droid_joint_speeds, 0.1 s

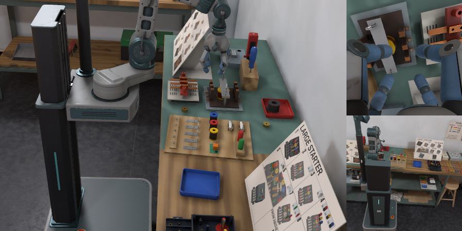R joints -39 41 -1 115 -1 66 -122, 498 96 157, 0 1 -100, -52 86 1, 61, tips 0 -40 157, 40 0 157, 0 40 157, -40 0 157. Torso joints 578. Base. Camera 216 -1570 1017, 6 83 -55, 100 -3 6

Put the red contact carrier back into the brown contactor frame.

[-0.34, 0.47, -0.75, 1.03, -0.05, -0.30, 0.92, 0.62, 0.000, 0.000, 0.000, 0.000, 0.000, 0.000, 0.000, 0.000, 0.000, 0.000, 0.000, 0.000, 0.000, 0.000, 0.000, 0.00]
